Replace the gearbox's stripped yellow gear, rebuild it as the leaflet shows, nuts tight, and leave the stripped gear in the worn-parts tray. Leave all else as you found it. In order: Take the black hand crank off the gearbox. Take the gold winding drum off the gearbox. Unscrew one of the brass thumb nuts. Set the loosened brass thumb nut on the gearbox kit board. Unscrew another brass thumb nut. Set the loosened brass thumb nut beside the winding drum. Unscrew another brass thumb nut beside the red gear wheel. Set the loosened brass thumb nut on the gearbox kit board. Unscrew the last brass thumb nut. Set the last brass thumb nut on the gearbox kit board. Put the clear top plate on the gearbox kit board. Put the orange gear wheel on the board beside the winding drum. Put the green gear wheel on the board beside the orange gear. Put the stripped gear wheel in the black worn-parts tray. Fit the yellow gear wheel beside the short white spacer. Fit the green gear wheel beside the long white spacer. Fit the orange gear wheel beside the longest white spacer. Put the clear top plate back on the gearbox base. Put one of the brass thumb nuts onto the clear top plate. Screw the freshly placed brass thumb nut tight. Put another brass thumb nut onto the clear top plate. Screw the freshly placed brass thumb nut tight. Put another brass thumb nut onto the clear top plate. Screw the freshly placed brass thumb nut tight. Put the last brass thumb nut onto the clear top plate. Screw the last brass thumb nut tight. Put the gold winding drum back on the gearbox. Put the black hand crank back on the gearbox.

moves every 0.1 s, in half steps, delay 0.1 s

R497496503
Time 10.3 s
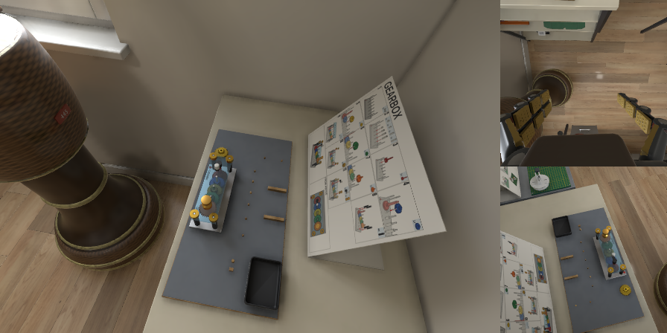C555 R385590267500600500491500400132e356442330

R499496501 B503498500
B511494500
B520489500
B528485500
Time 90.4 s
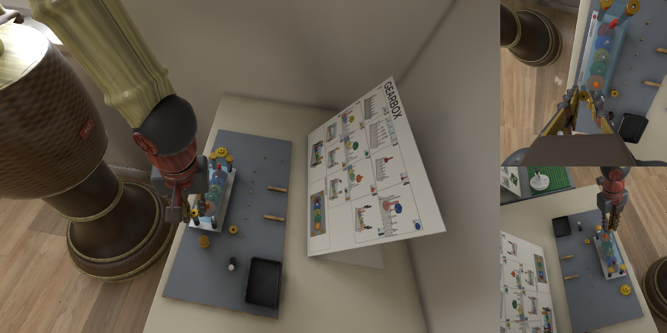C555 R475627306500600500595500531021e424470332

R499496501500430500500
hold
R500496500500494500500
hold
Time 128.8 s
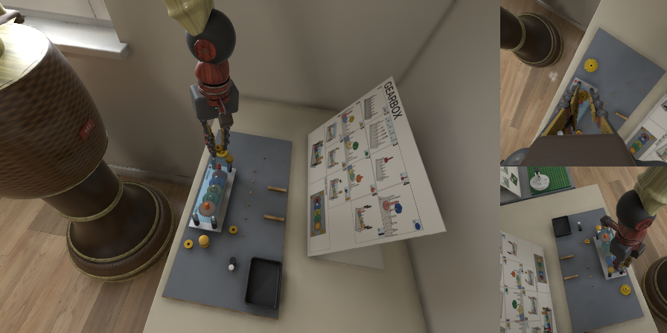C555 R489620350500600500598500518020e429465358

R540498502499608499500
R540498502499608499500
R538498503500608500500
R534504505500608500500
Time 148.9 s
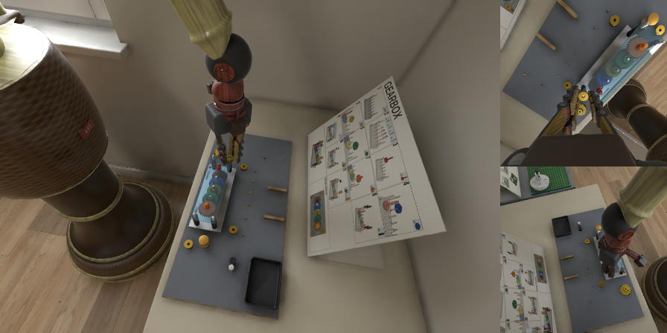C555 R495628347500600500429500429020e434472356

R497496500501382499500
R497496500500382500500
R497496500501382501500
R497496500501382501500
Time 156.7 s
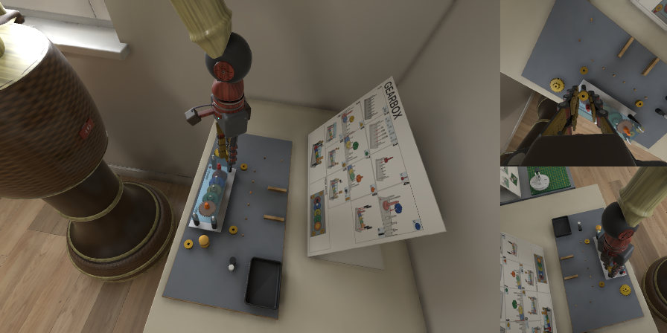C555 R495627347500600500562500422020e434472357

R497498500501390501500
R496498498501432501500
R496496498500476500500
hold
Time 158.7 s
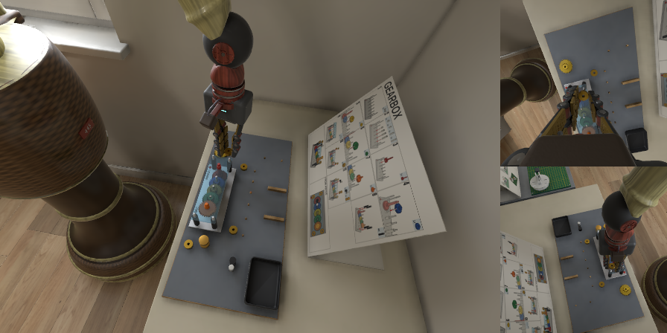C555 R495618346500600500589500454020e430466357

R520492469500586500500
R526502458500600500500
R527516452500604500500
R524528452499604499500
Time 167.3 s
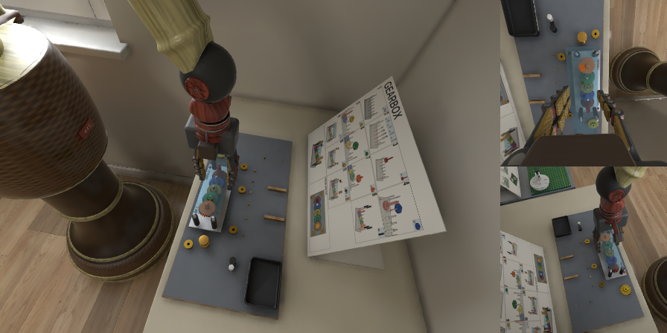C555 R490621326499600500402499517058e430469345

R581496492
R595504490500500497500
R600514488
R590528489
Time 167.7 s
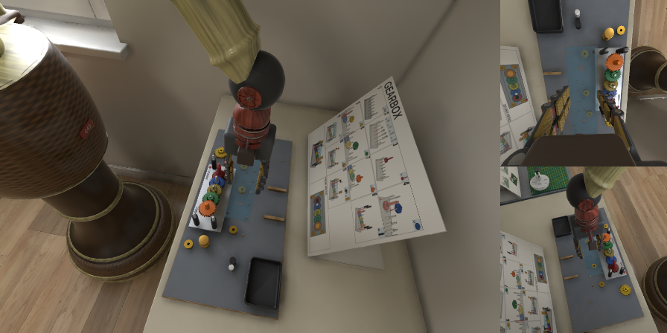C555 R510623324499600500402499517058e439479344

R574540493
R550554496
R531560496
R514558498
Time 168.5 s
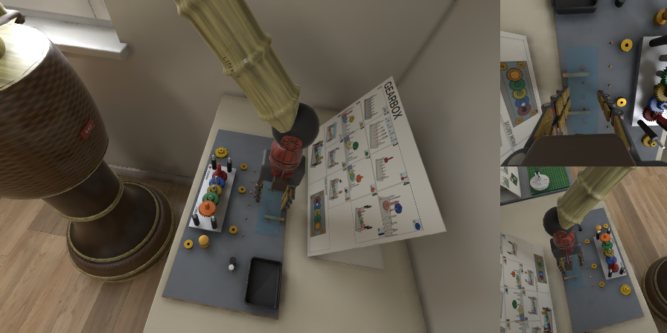C555 R524643322500600500402500517058e450501342

hold
hold
R497498500500500500514
hold
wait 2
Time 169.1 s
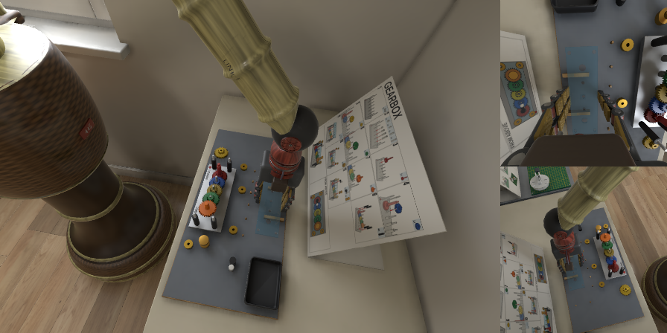C555 R524643322500600500402500517059e450501342

hold
R499496501
hold
hold
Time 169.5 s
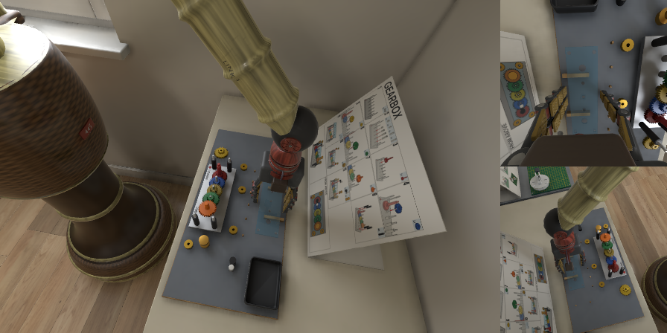C555 R524643322500600500402500517072e450501342

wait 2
R497486500
R497474500
R499454501
R496440501500500500460
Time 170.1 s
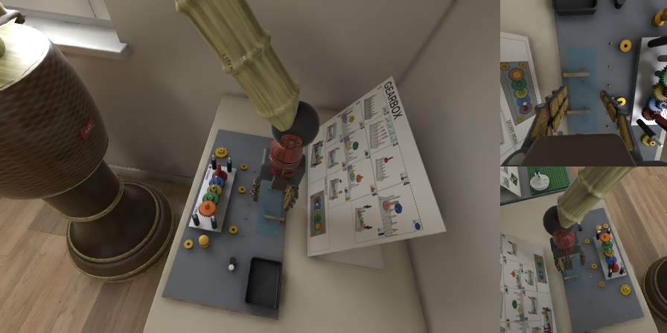C555 R524639322500600500402500517072e449497343

R490430498500500500460
R475432496501500501460
R457442491
R437456484499500501460
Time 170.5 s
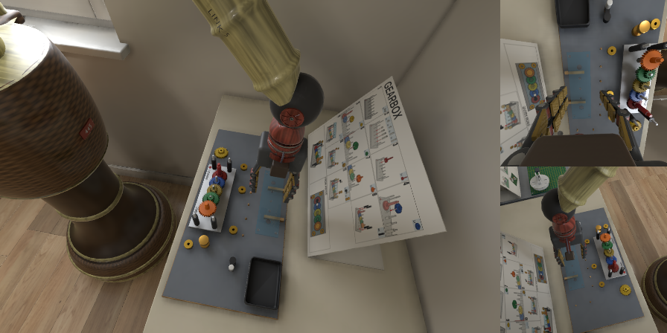C555 R519625321501600500402501517064e443485343

R415476480499500501460
R401488476501500501465
R394496474
R398496473
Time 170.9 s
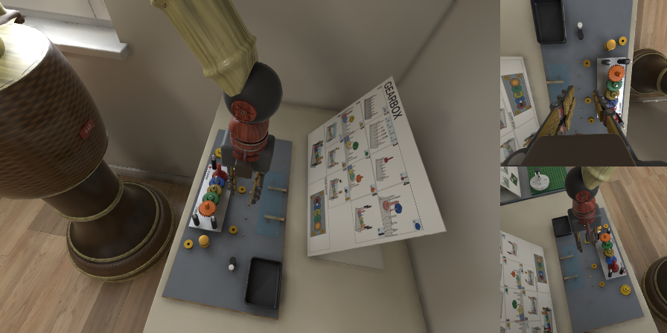C555 R499622316501600500402501517030e433474339

R413496478
R433496485
R454498493
R473498494
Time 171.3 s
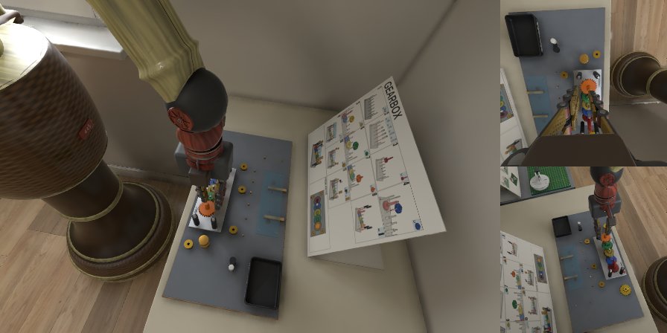C555 R484622312501600500402501517021e426468337

R486498499
hold
hold
hold
hold
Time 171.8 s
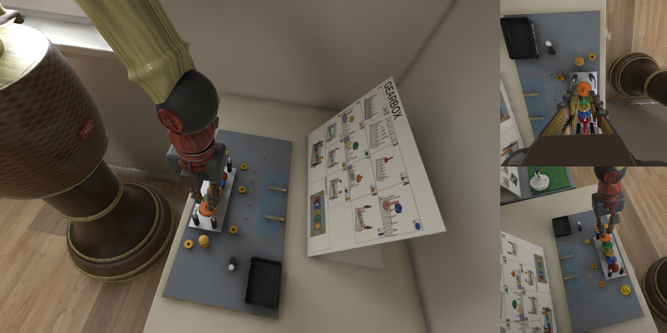C555 R482622312500600500401500517021e425468337

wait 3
R497504500
R497512500
R497522500
R497530500
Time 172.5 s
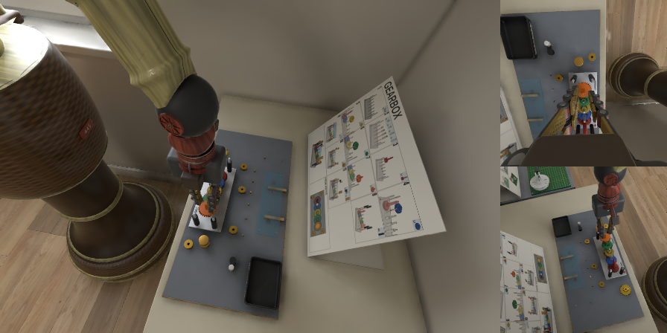C555 R482625311500600500401500517021e427470336

R497526500
R499516501499500499486
hold
hold
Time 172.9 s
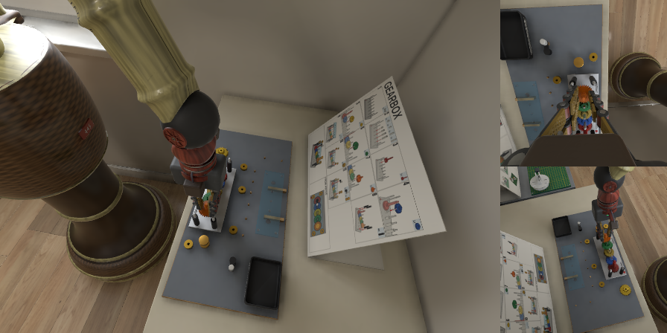C555 R482630311500600500401500517021e428473335

hold
hold
R499498501
hold
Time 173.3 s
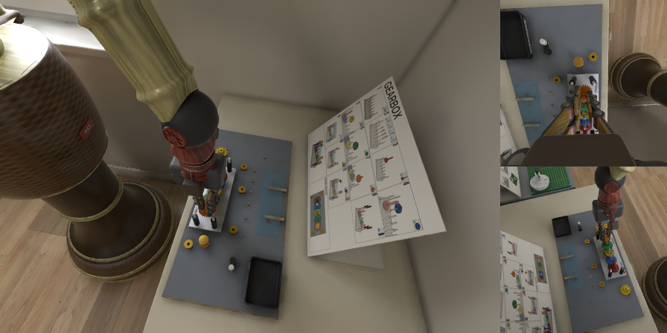C555 R482630311500600500401500517011e428473335

hold
R499498501500500500496
hold
hold
hold
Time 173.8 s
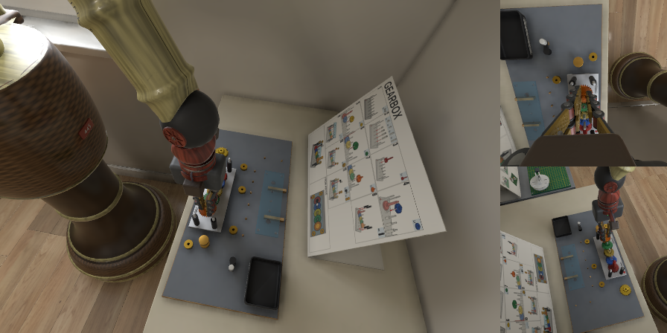C555 R482630311500600500401500517010e428473335

hold
hold
hold
R499488501
R499474501
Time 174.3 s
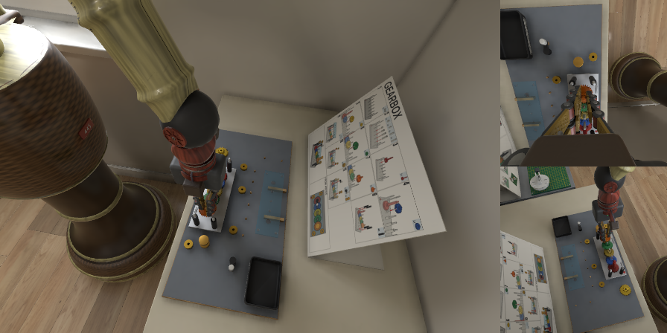C555 R482630311500600500401500517010e428473335

R499458501
R499448499500500500504
R499458490
R501474480
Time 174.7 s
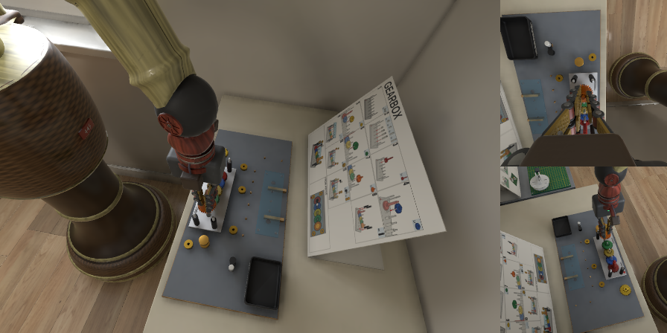C555 R482621311500600500401500517010e424467336

R505490458
R511496434
R512502417
R512510411
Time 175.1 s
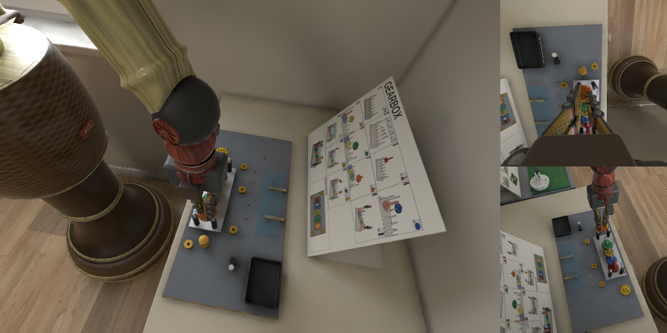C555 R484620300500600500402500517010e425470329

R508526423
R507540442
R502556469
R501562489
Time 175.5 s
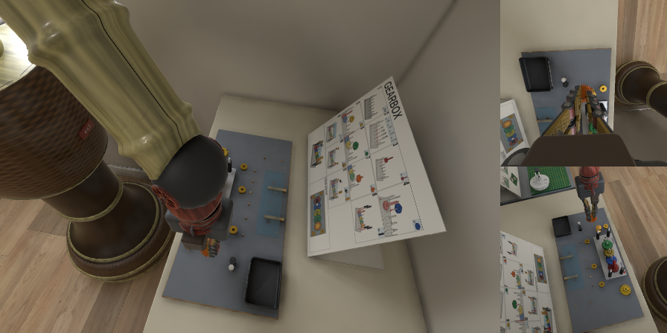C555 R486627284499600501402499517010e428480320

R500560500
R498550504
R497534503
R497518503
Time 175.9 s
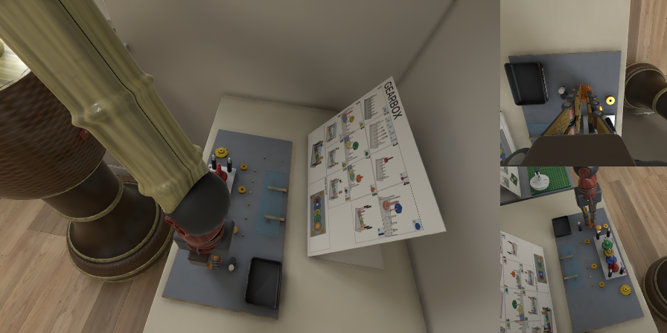C555 R487640283499600500402499517010e431489318

R497506503
hold
hold
R497500503500500500515
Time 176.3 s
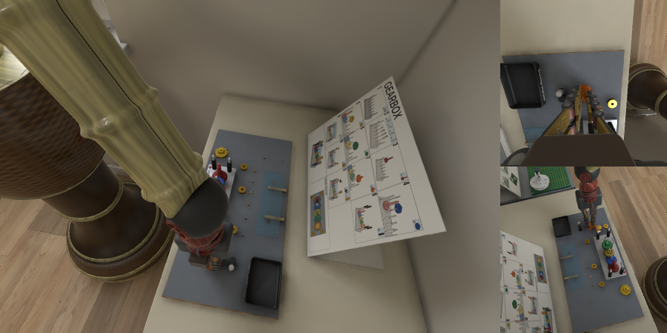C555 R487642283500600500402500517010e432489318

R497500503500500500512
hold
hold
hold
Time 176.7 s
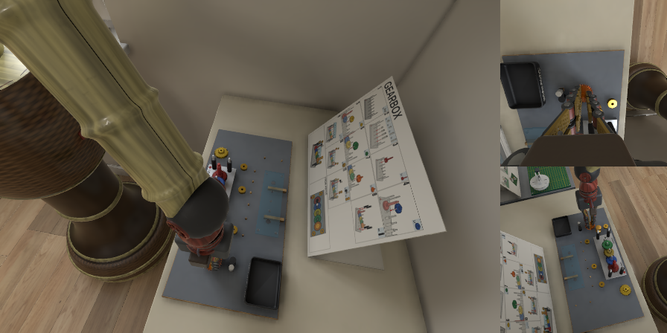C555 R487642283500600500402500517012e432490318

R499496501
hold
hold
hold
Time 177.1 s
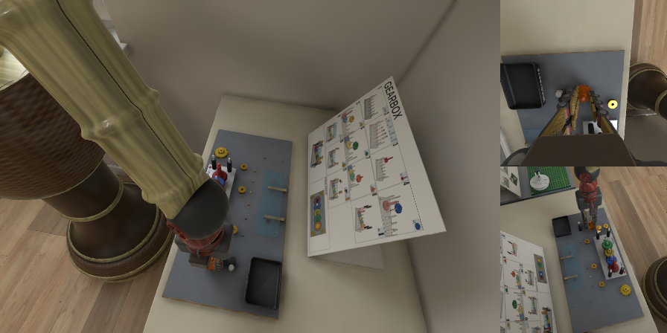C555 R487642283500600500402500517022e432490318

hold
hold
hold
R498496504
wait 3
R499486501
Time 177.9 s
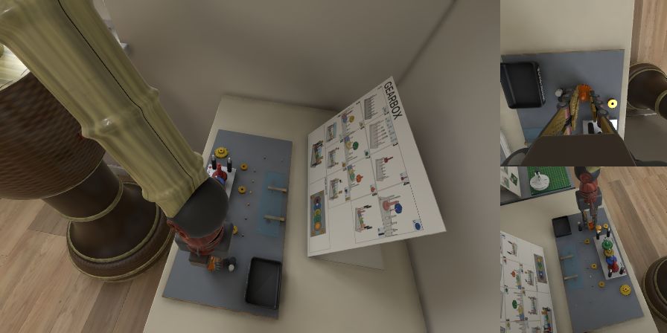C555 R487642284500600500402500517022e432490318

R499474501
R499456501
R497444503500500500533
R500434506
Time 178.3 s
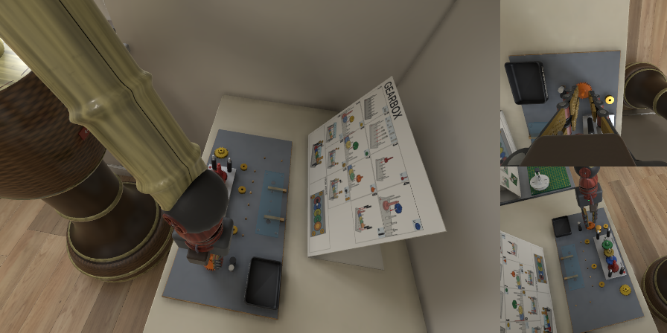C555 R487634283500600500402500517022e429483320

R498436513
R496452525
R495468542
R494484565
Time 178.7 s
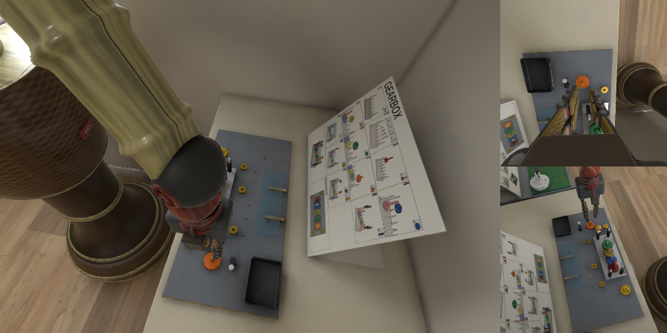C555 R486624289500600500402500517030e427475324

R493492582
R491496594
R490496597
R490496584
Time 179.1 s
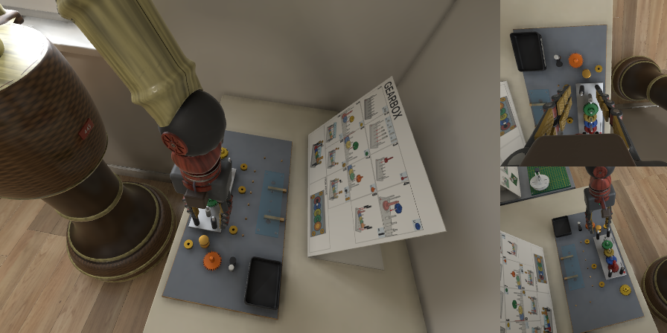C555 R485623308500600499402500517055e427470335

R492496566
R493498544
R496498525
R498496513
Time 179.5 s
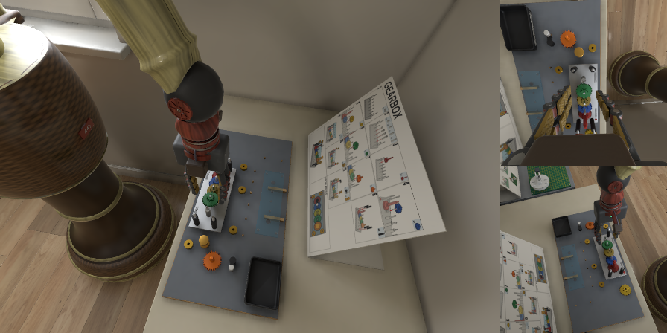C555 R484623319500600499402500517055e427468340

hold
hold
hold
hold
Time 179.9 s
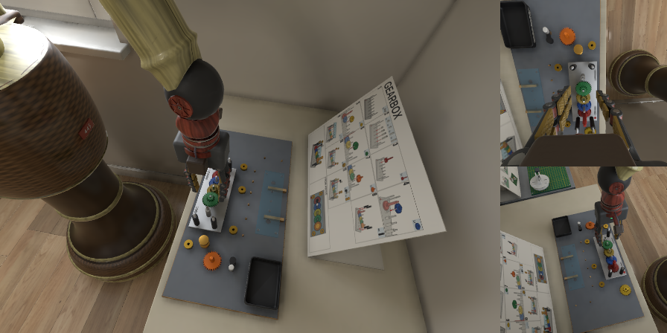C555 R484623319500600500401500517055e427468341

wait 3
R497502500
R497510500
R499520501
R499530501
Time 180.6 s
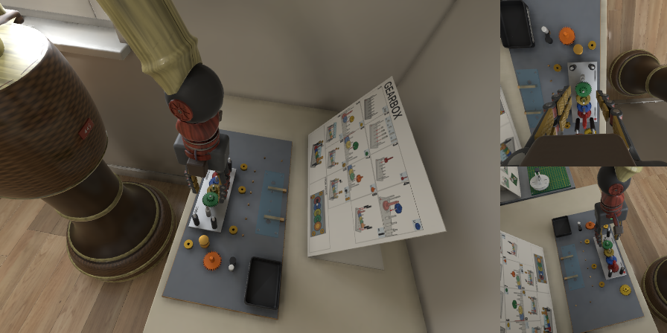C555 R484626319500600500402500517055e428470340

R499534501
R499532501
R499522501
R496514501500500500482
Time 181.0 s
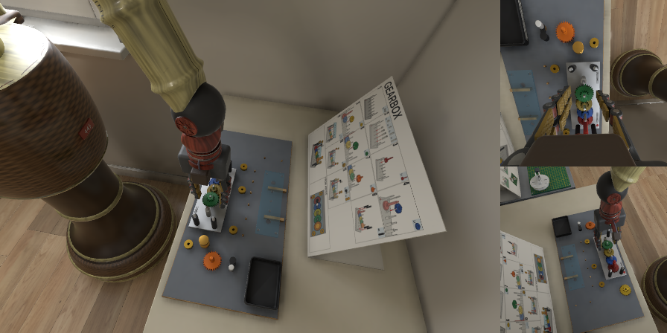C555 R484633319500600500402500517055e431475339

R497504500
hold
hold
hold
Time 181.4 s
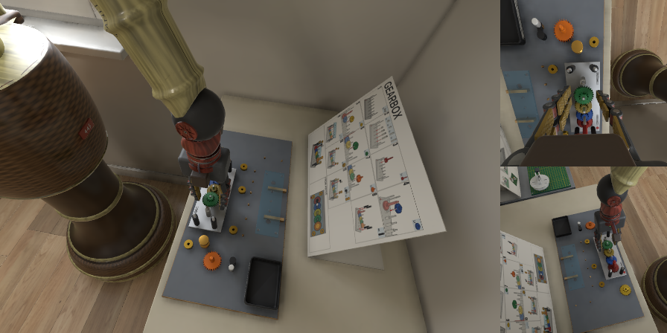C555 R484634319500600500402500517051e431476339

hold
hold
hold
R499496501500500500492
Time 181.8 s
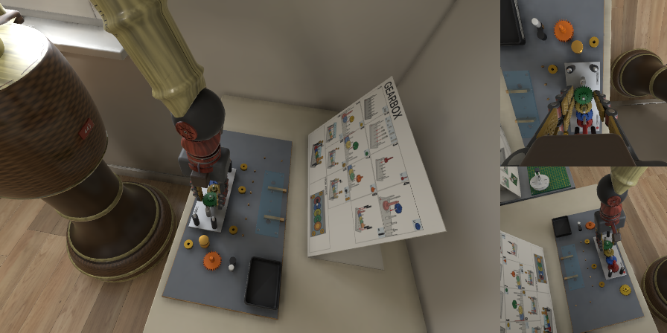C555 R484634319500600500402500517043e431476339

hold
hold
hold
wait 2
R499486501
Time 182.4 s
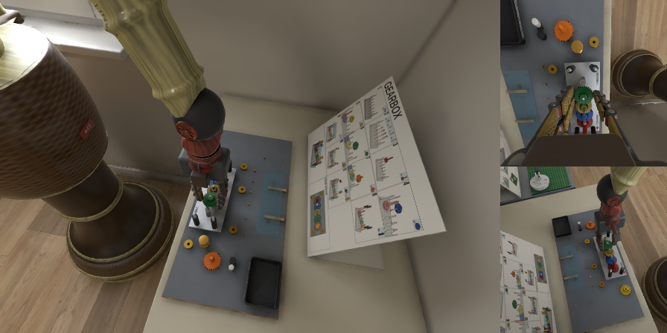C555 R484634319499600500402499517043e431476339

R499474501
R499454501
R499442501
R496448496
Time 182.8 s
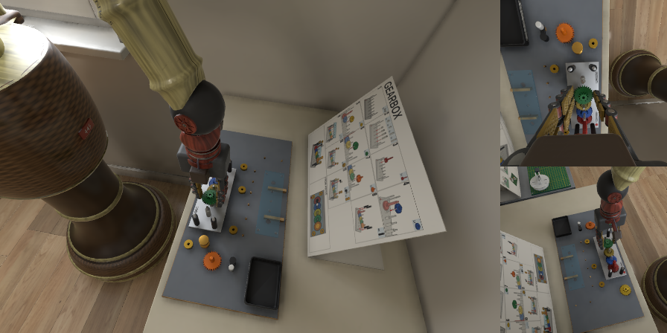C555 R484628319500600500401500517043e428470340

R492464488
R489482472
R484492452
R474498429
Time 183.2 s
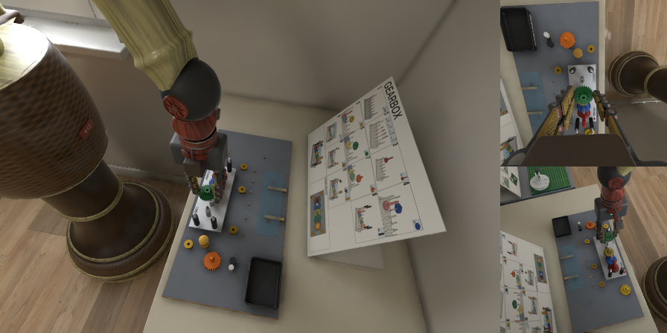C555 R482621315500600500401500517043e425467337

R467498409
R460502396
R461510393
R464526403
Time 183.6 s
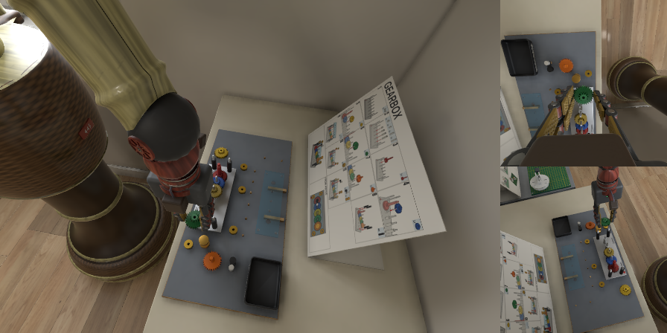C555 R475622294500600501402500517043e421470325

R470540422
R480554445
R488564465
R491562484
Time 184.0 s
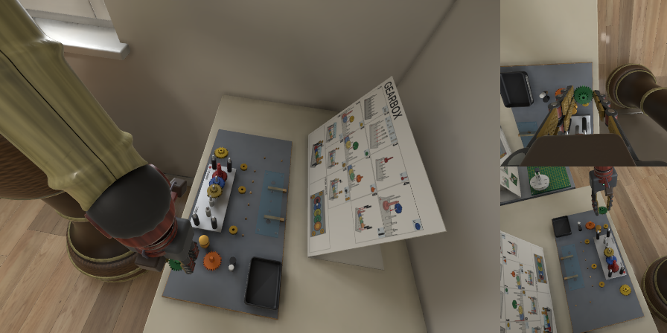C555 R470633278499600501402499517043e422480314

R496550498
R500532503
R498520504
hold
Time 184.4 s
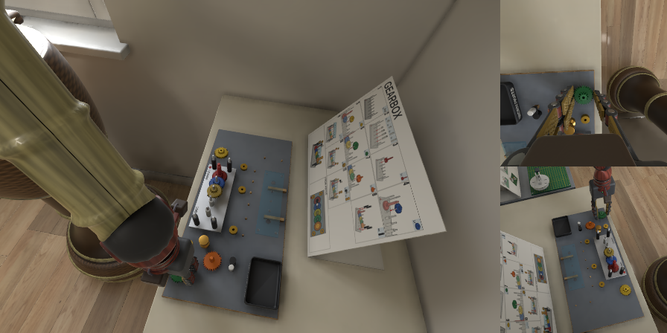C555 R469643276499600500402499517043e424486312

R497500503
hold
hold
R500498503500500500514
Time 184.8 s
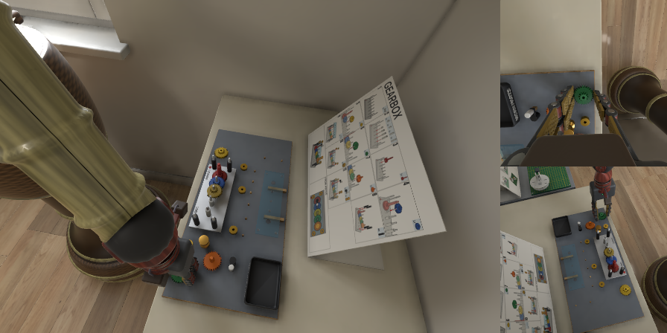C555 R469644276499600500402499517043e424487312

R500498503500500500512
hold
hold
hold
R499496501
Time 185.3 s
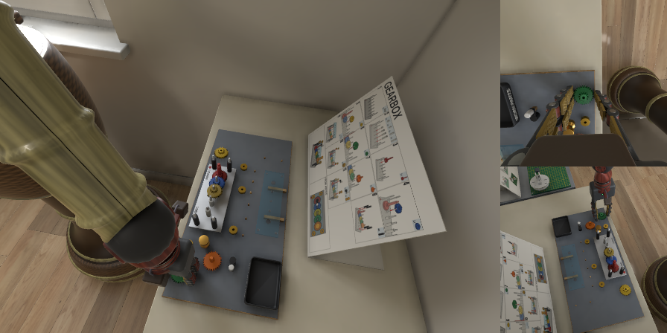C555 R469644277499600500402499517053e424487312

hold
hold
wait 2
R499486501
R499474501
